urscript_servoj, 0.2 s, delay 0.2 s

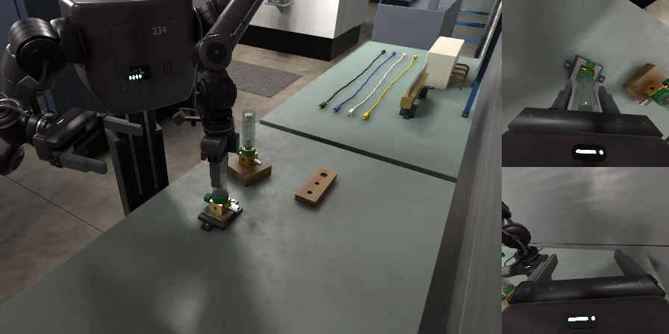R joints -16 28 36 144 -60 1 -115, 438 -182 300, 74 66 -9, 66 -75 -5, 110. L joints 133 10 -131 118 -44 24 -126, 391 43 126, 0 0 -100, -67 74 0, 50. Torso joints 767. Base. Camera 1009 -307 628, -68 48 -56, 57 82 2
servoj([-0.2742, 0.4845, 0.6271, 2.5164, -1.0477, 0.0088, -2.0112]) # right
rq_move(0) # right
servoj([2.3291, 0.1810, -2.2913, 2.0600, -0.7646, 0.4247, -2.1992]) # left
rq_move(139) # left
set_torso([0.767])
set_base([0.000, 0.000, 0.0000])

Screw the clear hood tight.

servoj([-0.2754, 0.4837, 0.6284, 2.5175, -1.0479, 0.0094, -2.0113]) # right
servoj([2.3592, 0.1930, -2.2750, 2.0628, -0.7778, 0.4614, -2.2050]) # left
rq_move(130) # left
set_base([0.000, 0.000, -0.0001])
